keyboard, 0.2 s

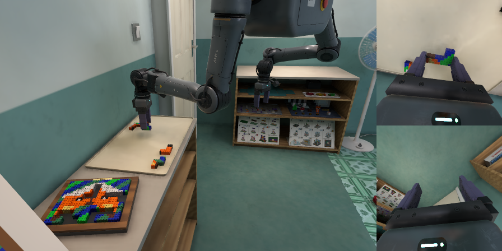R 419 451 1326, 0 100 0, -72 0 -69, 94. L -202 418 981, 0 100 0, -9 0 -100, 61. Base. Camera 481, -1 40 91, 100 2 0

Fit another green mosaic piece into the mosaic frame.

L> d3 f1 s55 x11
